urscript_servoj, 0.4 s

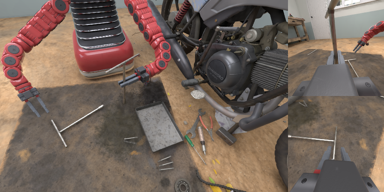R joints -7 7 29 6 101 -21 -87, 564 -426 128, 61 24 -75, 37 -93 0, 32. L joints 12 17 3 2 92 -31 -121, 666 5 314, 26 -97 -1, -97 -26 0, 10. Torso joints 128. Camera 1141 -82 794, -59 26 -77, 35 93 4
servoj([-0.1184, 0.1168, 0.5096, 0.1054, 1.7635, -0.3677, -1.5267]) # right
rq_move(154) # right
servoj([0.2030, 0.3019, 0.0438, 0.0311, 1.6037, -0.5333, -2.1137]) # left
rq_move(223) # left
set_torso([0.128])

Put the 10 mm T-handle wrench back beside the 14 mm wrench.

servoj([-0.1173, 0.1134, 0.5127, 0.1096, 1.7683, -0.3679, -1.5150]) # right
servoj([0.2004, 0.2979, 0.0461, 0.0391, 1.6087, -0.5336, -2.0944]) # left
rq_move(255) # left
set_torso([0.086])
